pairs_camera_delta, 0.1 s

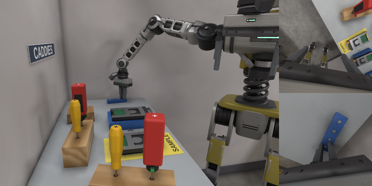R -104 24 1136, -2 96 28, -85 -17 51, 16. L 255 -62 446, -2 96 28, -85 -17 51, 110. Base. Camera 376, 2 -96 -28

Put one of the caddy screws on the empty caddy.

R: position x=+0 y=+0 z=+0 grip=-16 | L: position x=+0 y=+0 z=+0 | base forward=+0 left=+0 turn_left=+0.0
